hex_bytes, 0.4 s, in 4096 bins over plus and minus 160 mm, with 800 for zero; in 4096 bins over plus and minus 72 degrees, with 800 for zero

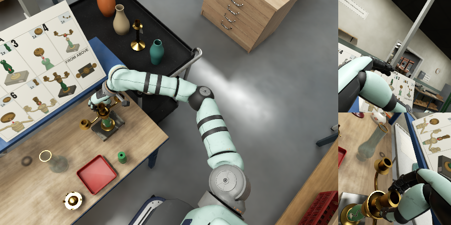R -182 870 403, 1 100 1, -97 1 -23, 31, tips 13 18 104, 20 61 106, 5 61 106. L -344 518 -55, 62 6 78, 75 27 -61, 81, tips 13 10 103, 18 -89 104, 3 -89 105. Base. Camera 1952, 10 91 41, 99 -11 0

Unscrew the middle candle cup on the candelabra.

808805807806807CF69AA80080080080080080080D8078007FE7FF7FC800800800000800800800800800800800800800800800800
